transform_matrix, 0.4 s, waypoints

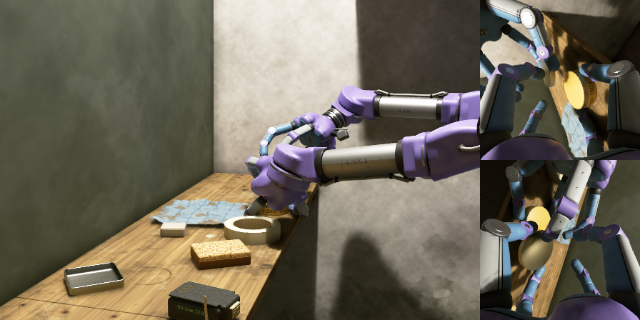R 856 -84 107, 46 70 -55, 82 -10 57, 96, tips 0 -69 179, 46 0 176, 0 47 176, -67 5 179. L 842 -35 54, 55 -74 -39, -73 -20 -65, 94, tips 0 63 179, 51 0 177, 0 -51 177, -62 -4 179. Camera 276 1041 341, 52 -84 -17, -85 -53 1
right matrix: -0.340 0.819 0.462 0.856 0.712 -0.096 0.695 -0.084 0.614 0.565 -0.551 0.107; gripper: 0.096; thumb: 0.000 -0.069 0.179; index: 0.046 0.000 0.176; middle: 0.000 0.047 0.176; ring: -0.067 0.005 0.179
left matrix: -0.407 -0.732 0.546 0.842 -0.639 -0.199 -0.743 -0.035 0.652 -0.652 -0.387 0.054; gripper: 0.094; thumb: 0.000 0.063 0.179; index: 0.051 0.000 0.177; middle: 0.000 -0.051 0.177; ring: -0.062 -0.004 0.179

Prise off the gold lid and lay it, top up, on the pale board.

right matrix: -0.164 0.787 0.595 0.880 0.774 -0.272 0.572 -0.165 0.612 0.554 -0.564 0.109; gripper: 0.083; thumb: 0.000 -0.055 0.177; index: 0.047 0.000 0.176; middle: 0.000 0.048 0.176; ring: -0.048 -0.009 0.176
left matrix: -0.390 -0.727 0.565 0.842 -0.649 -0.218 -0.729 -0.026 0.653 -0.651 -0.387 0.072; gripper: 0.080; thumb: 0.000 0.054 0.178; index: 0.050 0.000 0.177; middle: 0.000 -0.050 0.177; ring: -0.050 0.006 0.177
